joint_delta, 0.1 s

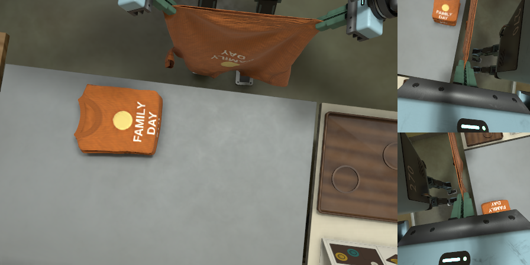R joints 113 70 -61 139 -55 75 -15, 275 -169 1207, 7 57 -82, 100 0 8, 3. L joints 114 68 -61 140 -55 75 -13, 272 158 1210, 6 -58 -82, -100 1 -8, 2. Torso joints 482. Base. Camera 625 -67 2002, -11 -1 -99, -12 99 0

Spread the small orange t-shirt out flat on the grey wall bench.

R496492495489494502496502 L494498495489497502489498 B525502500
